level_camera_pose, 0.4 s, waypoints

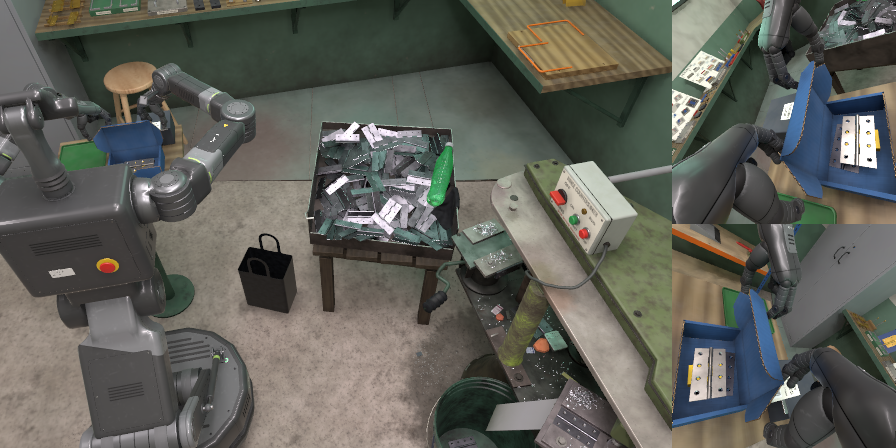R -625 1047 1404, -1 100 3, -89 -2 46, 52, tips 15 13 124, 23 80 125, 6 81 125, -10 40 66, -22 39 59. L -811 1055 1369, -2 100 3, -65 2 -76, 52, tips 15 -13 124, 24 -80 125, 7 -80 125, -10 -40 66, -22 -39 59. Base. Camera 2017, -2 74 67, 100 2 0
R344762601499600503411498546052t500500500i500500500m500500500r500500500l500500500 L297764592498600503435502424052t500500500i500500500m500500500r500500500l500500500 B500500500

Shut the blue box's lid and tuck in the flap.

R343764601499600503411498546052m500501500 L297764592498600503435501424052r500500499l500499500
